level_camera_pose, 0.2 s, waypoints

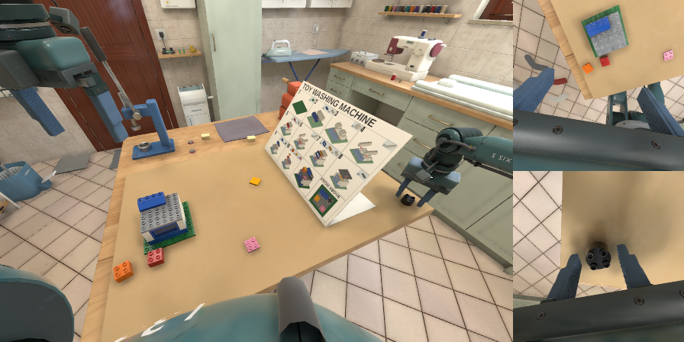R 478 450 385, 0 100 1, -71 -1 70, 48. L -274 150 269, 0 100 0, 99 0 -16, 110. Base. Camera 486, 0 66 75, 100 0 0
R620613346500600501429499570048 L431538317500600500599500484110 B500500500

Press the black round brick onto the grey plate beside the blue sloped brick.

R620614346500600501429500570048
